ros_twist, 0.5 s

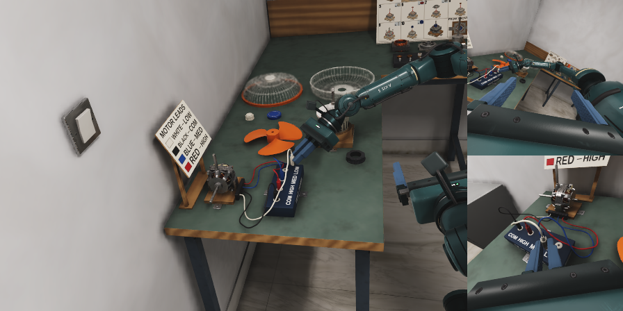R 593 -361 83, 76 42 -50, 49 -87 1, 11. L 357 81 347, -6 -99 -8, -97 4 23, 110. Base. Camera 566 687 781, 16 -83 -53, -98 -9 -16

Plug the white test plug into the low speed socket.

right_twist: {linear: {x: 0.058, y: -0.032, z: -0.018}, angular: {x: 0.00, y: 0.00, z: 0.00}}
right_gripper: {position: 0.000}
left_twist: {linear: {x: 0.000, y: 0.000, z: 0.000}, angular: {x: 0.00, y: 0.00, z: 0.00}}
left_gripper: {position: 0.110}
cmd_vel: {linear: {x: 0.000, y: 0.000}, angular: {z: 0.000}}
